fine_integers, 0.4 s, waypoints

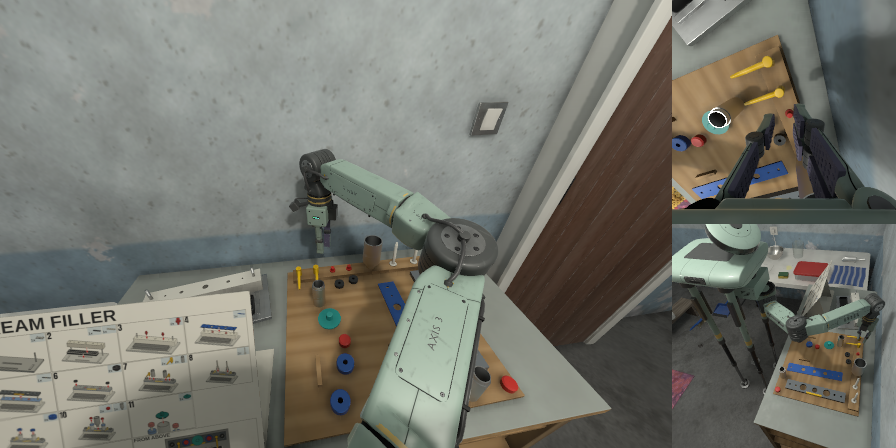R 794 -53 920, 0 0 -100, 94 -34 0, 24. Base. Head -9 34. Camera 244 -13 1361, 82 -12 -55, -15 -99 0
79432,-5274,92018,25698,18046,-19,2383,0,0,0,-1501,5879

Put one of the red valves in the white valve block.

79761,-8531,87329,25786,17902,-45,2383,-11,-18,0,-1501,5879
